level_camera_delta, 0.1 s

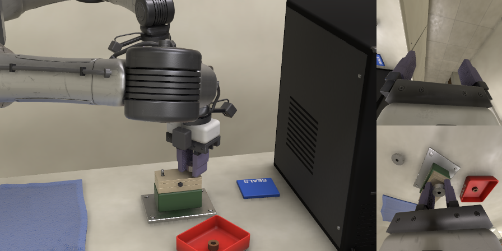R 14 556 1025, 0 100 0, 81 0 -59, 24. L -75 489 1341, 0 100 0, -23 0 97, 94. Camera 650, 0 42 91, 100 -1 0

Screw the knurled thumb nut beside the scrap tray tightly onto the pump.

R500500500500512500494 L500500500
